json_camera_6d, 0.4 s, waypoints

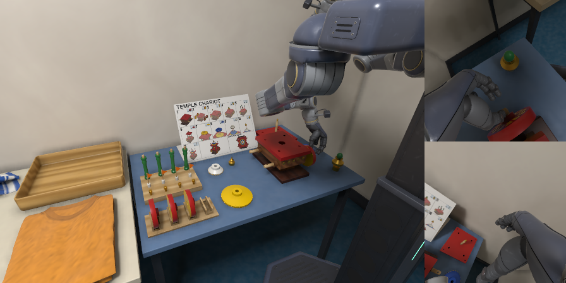R 404 -417 1021, 2 87 49, -35 -46 82, 96, tips 15 -12 123, 21 106 124, 4 106 125, -13 107 122, -28 104 102. L 486 43 1087, -25 96 14, -91 -18 -38, 25, tips 15 -26 125, 24 -67 125, 6 -67 125, -10 -40 66, -21 -39 60. Base. Camera 625, -2 -87 -49
{"right": {"position": [0.404, -0.417, 1.021], "rotation": [-0.936, 0.188, -0.299, -0.353, -0.456, 0.817], "gripper": 0.096, "thumb": [0.015, -0.012, 0.123], "index": [0.021, 0.106, 0.124], "middle": [0.004, 0.106, 0.125], "ring": [-0.013, 0.107, 0.122], "little": [-0.028, 0.104, 0.102]}, "left": {"position": [0.486, 0.043, 1.087], "rotation": [0.344, 0.218, -0.913, -0.906, -0.178, -0.384], "gripper": 0.025, "thumb": [0.015, -0.026, 0.125], "index": [0.024, -0.067, 0.125], "middle": [0.006, -0.067, 0.125], "ring": [-0.010, -0.040, 0.066], "little": [-0.021, -0.039, 0.060]}, "base": [0.000, 0.000, 0.000]}

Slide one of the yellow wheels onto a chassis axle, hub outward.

{"right": {"position": [0.404, -0.418, 1.021], "rotation": [-0.936, 0.188, -0.299, -0.353, -0.456, 0.817], "gripper": 0.096, "thumb": [0.015, -0.012, 0.123], "index": [0.021, 0.106, 0.124], "middle": [0.004, 0.106, 0.125], "ring": [-0.013, 0.107, 0.122], "little": [-0.028, 0.104, 0.102]}, "left": {"position": [0.478, 0.045, 1.084], "rotation": [0.343, 0.215, -0.914, -0.906, -0.179, -0.383], "gripper": 0.026, "thumb": [0.015, -0.026, 0.125], "index": [0.024, -0.067, 0.125], "middle": [0.006, -0.067, 0.125], "ring": [-0.010, -0.040, 0.066], "little": [-0.021, -0.039, 0.060]}, "base": [0.000, 0.000, 0.000]}
